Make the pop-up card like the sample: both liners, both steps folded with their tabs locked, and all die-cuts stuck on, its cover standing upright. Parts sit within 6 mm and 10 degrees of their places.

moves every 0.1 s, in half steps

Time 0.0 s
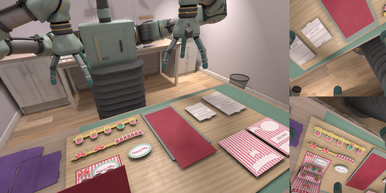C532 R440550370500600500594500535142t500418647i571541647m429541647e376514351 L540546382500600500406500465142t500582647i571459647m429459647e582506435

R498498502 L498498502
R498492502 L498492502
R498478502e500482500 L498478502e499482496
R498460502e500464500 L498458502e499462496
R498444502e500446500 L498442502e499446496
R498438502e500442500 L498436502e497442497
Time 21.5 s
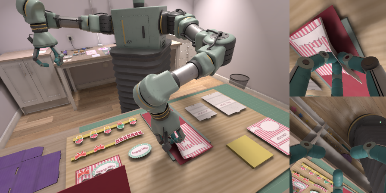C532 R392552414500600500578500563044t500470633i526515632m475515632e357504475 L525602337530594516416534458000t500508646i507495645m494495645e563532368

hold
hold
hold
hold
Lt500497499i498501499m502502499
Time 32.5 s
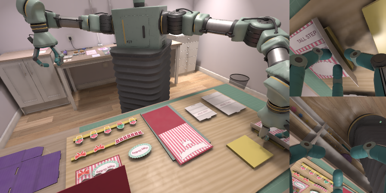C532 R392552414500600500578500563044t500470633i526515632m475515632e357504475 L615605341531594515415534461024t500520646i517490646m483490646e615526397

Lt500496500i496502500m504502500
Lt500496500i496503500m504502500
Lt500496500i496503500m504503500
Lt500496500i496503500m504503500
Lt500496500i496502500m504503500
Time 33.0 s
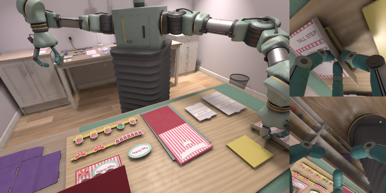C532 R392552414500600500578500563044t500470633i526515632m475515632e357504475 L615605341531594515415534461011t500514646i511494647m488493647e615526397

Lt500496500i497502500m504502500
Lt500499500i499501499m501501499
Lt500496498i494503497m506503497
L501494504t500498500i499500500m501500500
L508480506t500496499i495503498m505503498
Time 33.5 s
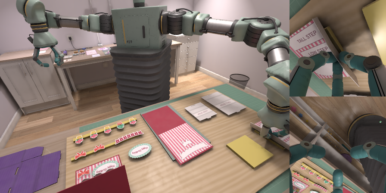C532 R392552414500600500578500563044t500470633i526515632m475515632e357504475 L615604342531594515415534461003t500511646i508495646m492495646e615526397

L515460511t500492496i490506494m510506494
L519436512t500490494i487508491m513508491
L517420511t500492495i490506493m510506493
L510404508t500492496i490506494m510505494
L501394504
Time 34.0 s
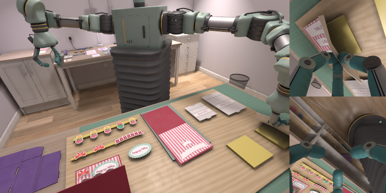C532 R393552414500600500578500563044t500470633i526515632m475515632e357504475 L619589343531594514415534461000t500509645i506497645m494497644e619521402

L495388503t500491496i489506494m510506494
L489392507
L465404516t500492496i490506494
L437424529t500493496i491505494m509505495
L405454540500498500500t500494497i492504496m508504496
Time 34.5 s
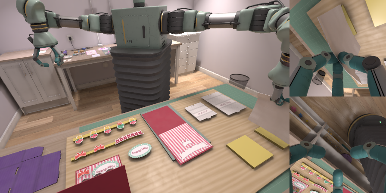C532 R392552414500600500578500563044t500470633i526515632m475515632e357504475 L611569346531594514415534461000t500509646i505497645m494497645e620515403

L386478549i493504496m507504496
L376494551t500495497i494504496e480488476
L374500551i494503497m506503497e477482472
L375500553502498500500t500495498i495503497m505503497
L375500553t500495498
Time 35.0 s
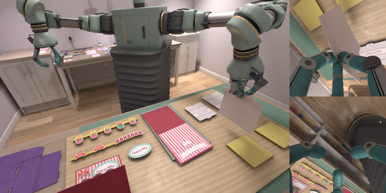C532 R392552414500600500578500563044t500470633i526515632m475515632e357505475 L585568357531594514415534460000t500510646i506497645m494497645e617512400

L375500553
L375500553500498502500
L375500553t500496498
L377500553i496502498m504502498
L376500551500498500500
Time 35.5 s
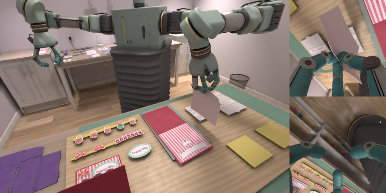C532 R392552414500600500578500563044t500470633i526515632m475515632e357505475 L557569369531594514415534459000t500510646i506497646m494496645e606513388

L376500551
L376500551t500497498
L382500550500498502500i497502498m503502498e402516440
L403500543e411512453
L428500533t500495498i495503497m505503497e431506467
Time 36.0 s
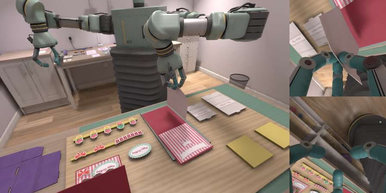C532 R392552414500600500577500563044t500470633i526515632m475515632e357504475 L532569379531594515416534458000t500510646i506496645m494496645e585515375

L459500520500498502500t500494498i494504497m506503497e457508481
L484500510t500493497i493504496m507504496
Lt500494497
Lt500495498i495503497m506503497
Lt500496498m504503498
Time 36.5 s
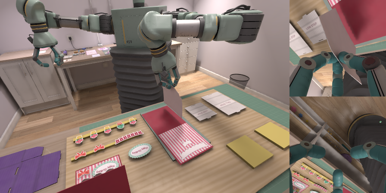C532 R392552415500600500578500563044t500470633i526515632m475515632e357504475 L528569381530594515416534458000t500510646i506496646m494496645e581516372

Li496502498m504502498
Lt500497498i497502498m503502498
Lt500497499i498502499m503502499
L502498502t500498499m502501499
Lt500497499m503502499
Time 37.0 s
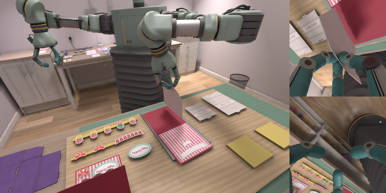C532 R392552415500600500578500563044t500470633i526515632m475515632e357504475 L528569381530594515416534458001t500510646i506496646m494496646e581516372

hold
L502498502t500498499i498501499m502501499
Li499501499m501501499
Lt500499499m500500499
L502506502i500500499
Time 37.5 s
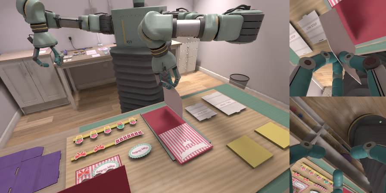C532 R392552415500600500578500563044t500470633i526515632m475515632e357504475 L528569380530594515416534458002t500511646i507496646m493496646e581516373

L502522502500498500500i499501499
L496536499500496498500t500496498i496502498m504503498
L486542493t500493497i493504496m507504496
L472540484500496500500t500493497i492505496m508505496
L458536477
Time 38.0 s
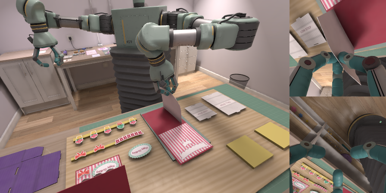C532 R392552415500600500578500563044t500470633i526515632m475515632e357504475 L525577379530594516417535456000t500509646i506496645m494496645e579521372

L449534475i493504496m507504496
L447536473t500495498i494503497m506503497
L451540474t500496498i495503497m505503497
L453544476t500497498i496502498m504502498
L458548479t500497499i497502499m503502499
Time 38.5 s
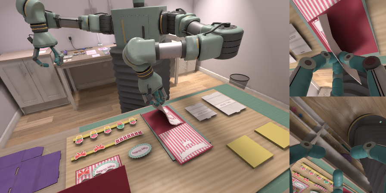C532 R392552415500600500578500563044t500470633i526515632m475515632e357504475 L514587373530594517418535455000t500510646i506496646m494496646e567526369

L463554480t500498499i498501499m502501499
L470556484
L476556487i498501499m502501499
L486552491t500498499i499501499m501501499
L490548494t500499499
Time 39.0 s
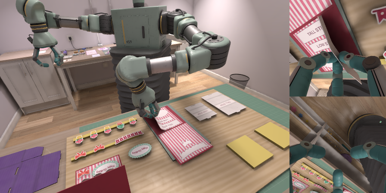C532 R392552415500600500578500563044t500470633i526515632m475515632e357504475 L508599369530594516417535455001t500510646i507496646m493496646e560534368

L498538498
Lt500498499i498501499
Lt500496498i496502498m504502498
Lt500495498i494503497m506503497
Lt500495498
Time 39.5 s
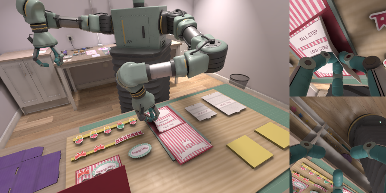C532 R392552415500600500578500563044t500470633i526515632m475515632e357504475 L507603369530594516417534455000t500510646i506496646m494496646e559537368

hold
L503498503i495503497m505503497
L506498507t500497499i496503498m504502498
L506498509i497502498m503502498
hold
Lt500497499m502502499
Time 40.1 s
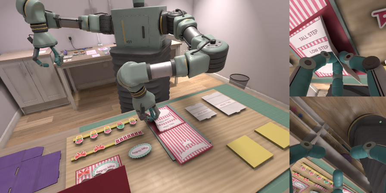C532 R392552415500600500578500563044t500470633i526515632m475515632e357504475 L508603370530594516417534455001t500510646i506496646m493496646e559537369

Lt500498499i498501499m502501499
hold
Li499501499m501501499
Lt500499500i499501500m501501500
Lt500500501i499500500m500501500
Lt500501500i501499500m499499500
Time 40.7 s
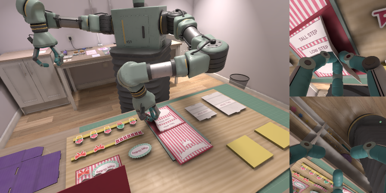C532 R392552415500600500578500563044t500470633i526515632m475515632e357504475 L508603370530594516417534455002t500511647i507496646m493496646e559537369

Lt500503499i502499499m498499499
Lt500504499i504498499m496498499
Lt500508500i508496500m492496500
Lt500514500i515492501m486492501
Lt500512500m487493501
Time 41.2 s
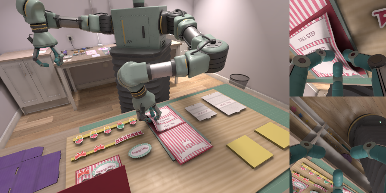C532 R392552415500600500578500563044t500470633i526515632m475515632e357504475 L508603370530594516417534455020t500520647i515491646m485491646e559537369

Li509495501m491495501
Lt500503500
hold
hold
hold
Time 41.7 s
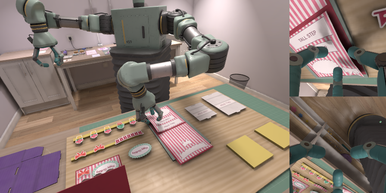C532 R392552415500600500578500563044t500470633i526515632m475515632e357504475 L508603370530594516417534455039t500528647i524486647m476486647e559537369

hold
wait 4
L500498500
L493498495
L486498493
L482498492
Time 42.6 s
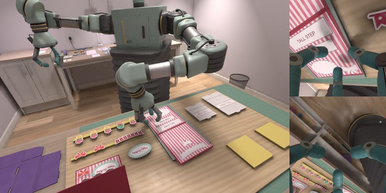C532 R392552415500600500578500563044t500470633i526515632m475515632e357504475 L506603369530594516417534455039t500528647i524486647m476486647e558537368

L484488493
L491470496
L507458505e503482497
L531460518
L554474529
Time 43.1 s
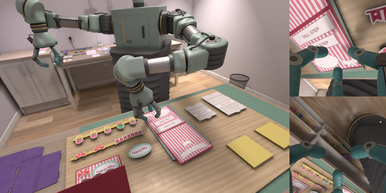C532 R392552415500600500578500563044t500470633i526515632m475515632e357504475 L507597369530594516417534455039t500528647i524486647m476486647e558534368

L568486536
L568494538
L563498535
L547498526
L528498516
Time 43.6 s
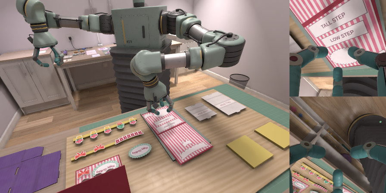C532 R392552415500600500578500563044t500470633i526515632m475515632e357504475 L520596376530594516417534455039t500528647i524486647m476486647e572533371

hold
hold
hold
hold
L512514508
L524530513
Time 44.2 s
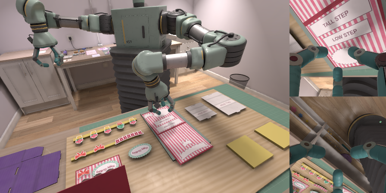C532 R392552415500600500578500563044t500470633i526515632m475515632e357504475 L521598377530594516417534455039t500528647i524486647m476486647e573534371

L528538514
L523534511
L514526507
L507520505
L503512503
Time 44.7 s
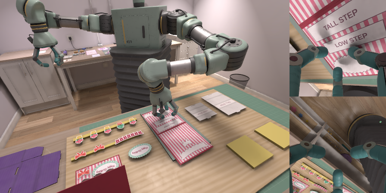C532 R392552415500600500578500563044t500470633i526515632m475515632e357504475 L525604379530594516417534455038t500527646i524486647m476486647e577538373

hold
hold
hold
L503480503t500512501i508496500m492496500
L500460498500496498500t500523501i515491500m485491500
L484448473494474501500t500523500i515491500m485491500
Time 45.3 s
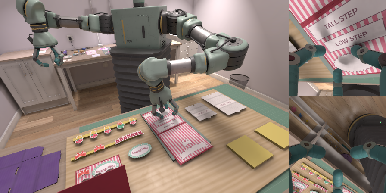C532 R392552414500600500578500563044t500470633i526515632m475515632e357504475 L525602379530594516418534455056t500538647i530483647m470483647e577537373

L465454446488448503500t500510500
L449468419481424506500t500501500e472510492
L439482405477410507500t500497500
L436490400475404508500
L436494398475402508500
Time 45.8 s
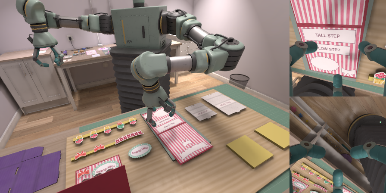C532 R392552414500600500578500563044t500470633i526515632m475515632e357504475 L513596362517597516453522415076t500547647i540477647m460477647e572538371

L434494400475402508500
L434494400475400508500e440514489
L435492402475402508500e438502488
L440494409477410507500e440490487
L456506432481432506500e451494491
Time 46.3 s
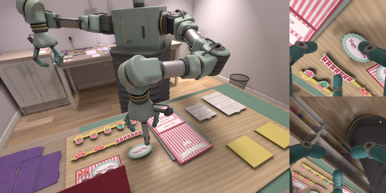C532 R392552415500600500578500563044t500470633i526515632m475515632e357505475 L498595339503600506524505403076t500546647i540477647m460477647e559540369

L472516457487456505500
L490516482
L497508495496492501500
hold
hold
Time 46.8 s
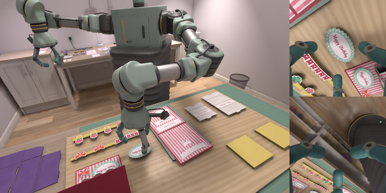C532 R392552415500600500578500563044t500470633i526515632m475515632e357504475 L494598333500600500543500410076t500546647i540477647m460477647e555540369

hold
hold
L502520502
L500540502
L500548502500502502500
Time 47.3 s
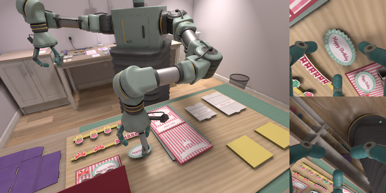C532 R392552415500600500578500563044t500470633i526515632m475515632e357504475 L494602334500600500543500409076t500546647i540477647m460477647e555542369

L500538502
L502522502
hold
hold
hold
Lt500496500i496502500m504502500
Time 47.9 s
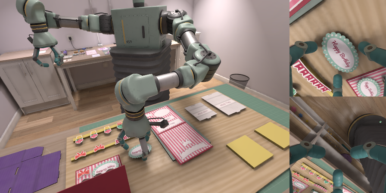C532 R392552415500600500578500563044t500470633i526515632m475515632e357504475 L494606334500600500542501409076t500546647i540477647m460477647e555546370

Lt500488500i490506500m510506500
Lt500488500i490506500m510506500
Lt500488500i489506500m511506500
Lt500499500
Lt500496499i496502499m503502499
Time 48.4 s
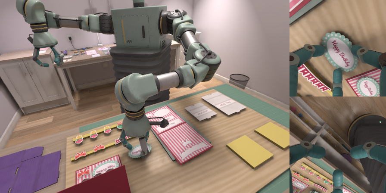C532 R392552415500600500578500563044t500470633i526515632m475515632e357504475 L494606334499600500542500409050t500534647i528483647m472484647e555545370

Lt500496499i497502499m503502499
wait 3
L502498502
L502492502
L502480502
L504456507
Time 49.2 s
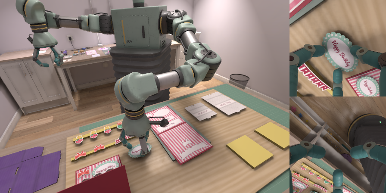C532 R392552414500600500578500563044t500470633i526515632m475515632e357504475 L494605333500600500542500409049t500532646i528483647m472484647e555545370

L508436519
L527440557
L545456598500498500500
L560478630
L565490641500498500500
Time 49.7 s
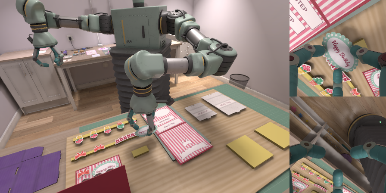C532 R392552415500600500578500563044t500470633i526515632m475515632e357504475 L502595350500600499543500410049t500532646i528483647m472484647e567541371

L567502643
L566512643502498500500
L562518638502496500500
L559522630e558538540
L549520608e544530533
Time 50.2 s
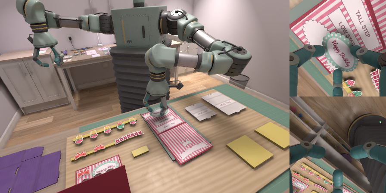C532 R392552415500600500578500563044t500470633i526515632m475515632e357504475 L516598380500600499544500410049t500532646i528483647m472484647e585546379

L537516580
L520508545
L509504521
hold
hold
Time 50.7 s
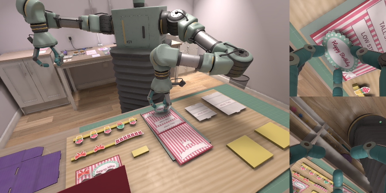C532 R392552414500600500578500563044t500470633i526515632m475515632e357505475 L519600388500600500544500410049t500532646i528483647m472484647e589549382

hold
L500512502
L500528502500498500500
L498534502
L498528502
